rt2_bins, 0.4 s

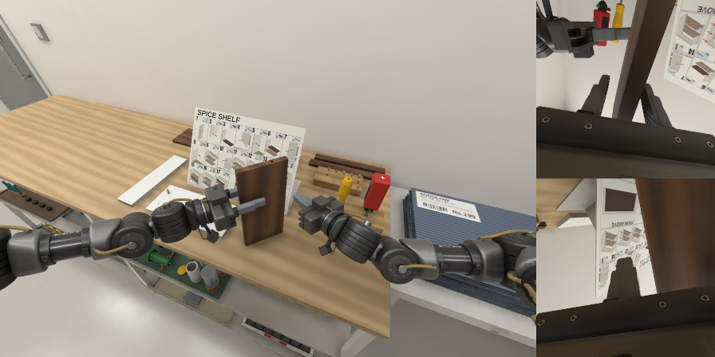R 564 -139 151, 87 42 -26, -43 90 3, 0. L 538 -20 205, 32 -95 0, 95 32 0, 45. Base. Head -6 42. Camera 134 -9 624, 74 -8 -67, -10 -99 0

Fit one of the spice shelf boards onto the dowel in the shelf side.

0 128 128 128 128 128 128 254 133 113 128 128 128 128 151 128 128 128 128 128
